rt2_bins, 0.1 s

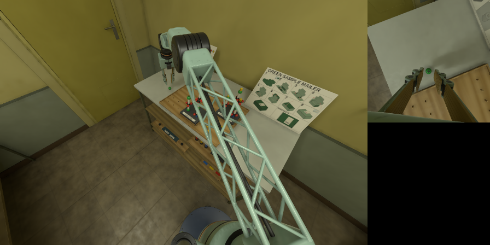R 869 760 89, 10 9 -99, 65 -76 0, 39. Base. Camera 47 241 784, 54 25 -80, 42 -91 0

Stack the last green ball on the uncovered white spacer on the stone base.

0 128 128 128 128 128 128 199 128 128 128
